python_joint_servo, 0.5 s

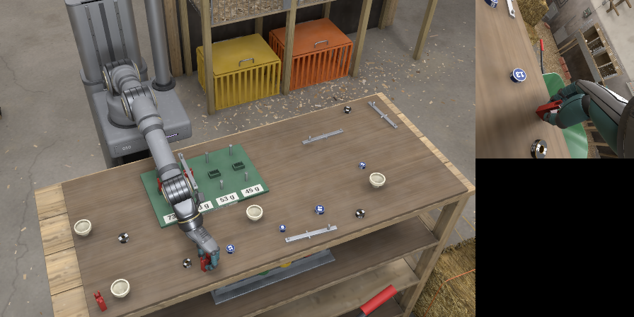R joints -1 65 1 39 10 38 -33, 725 46 41, 8 -16 -98, 90 43 1, 9, tips 13 28 104, 20 50 106, 6 50 105. Torso joints 532. Base. Camera 1422 -141 1160, -65 26 -72, 38 93 -1
arm.servo_j([-0.025, 1.136, 0.017, 0.688, 0.171, 0.663, -0.578])
arm.gripper.move(0.009)
arm.move_thumb(0.013, 0.028, 0.104)
arm.move_index(0.020, 0.050, 0.106)
arm.move_middle(0.006, 0.050, 0.105)
torso.move(0.532)
base.move(0.000, 0.000, 0.000)

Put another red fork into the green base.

arm.servo_j([-0.073, 0.959, -0.015, 0.895, 0.157, 0.626, -0.507])
arm.gripper.move(0.000)
arm.move_thumb(0.015, 0.042, 0.099)
arm.move_index(0.019, 0.043, 0.103)
arm.move_middle(0.005, 0.045, 0.102)
